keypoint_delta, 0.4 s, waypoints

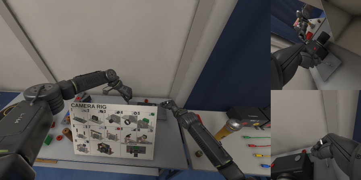R 171 562 439, -73 55 40, 46 -4 89, 0, tips 13 34 104, 20 42 106, 5 40 105, -9 35 49, -18 34 47. L -53 538 458, 2 99 11, -96 -1 28, 0, tips 16 -38 105, 20 -43 106, 3 -37 103, -11 -38 102, -23 -40 92. Base. Camera 1466, 0 70 72, 100 0 0

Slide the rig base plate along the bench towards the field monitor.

R487501498497499494500498502t500504499i500497499m500497499r500499501l500500500 L497501510501499500501499501t500476488i496516493m500501500r500500500l500500500 B500500500
